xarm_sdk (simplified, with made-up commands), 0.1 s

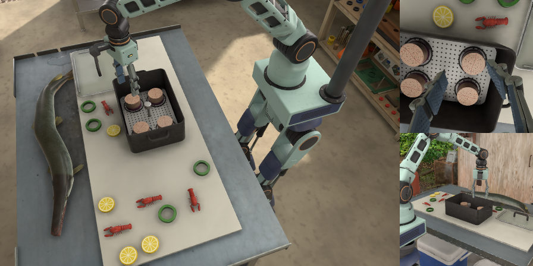R 570 -135 157, 4 2 -100, 40 -92 0, 71. Base. Camera 608 697 957, -21 -56 -81, -94 33 1
arm.set_servo_cartesian([570.0, -135.3, 156.6, -179.8, -2.3, 23.5])
arm.set_gripper_position(435)
base.move(0.0, 0.0, 0.0)

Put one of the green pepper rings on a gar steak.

arm.set_servo_cartesian([614.6, -127.6, 162.0, -180.0, -4.0, 14.7])
base.move(-0.1, -0.1, 0.0)
